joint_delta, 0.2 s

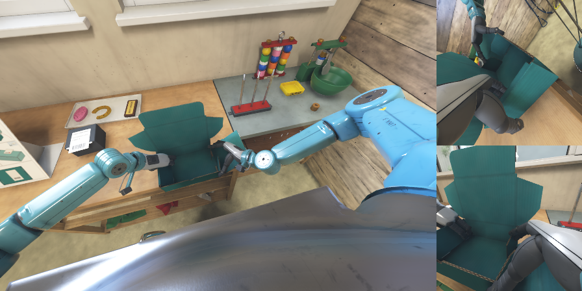R joints 71 46 -128 115 143 42 -16, 379 -82 64, 8 69 -72, 99 0 10, 96, tips 15 -21 118, 25 108 123, 3 108 125. L joints 35 43 -60 105 52 -48 -39, 425 138 35, 33 10 -94, -12 99 7, 49, tips 15 -15 124, 21 -79 125, 4 -79 125. Torso joints 415. Base. Head -15 57. Camera 103 -19 609, 52 -14 -84, -27 -96 0

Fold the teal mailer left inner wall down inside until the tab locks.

R502497498496507490502500t500501501i496497501m502497501 L497512503494537527469499t500500500i499502500m500500500
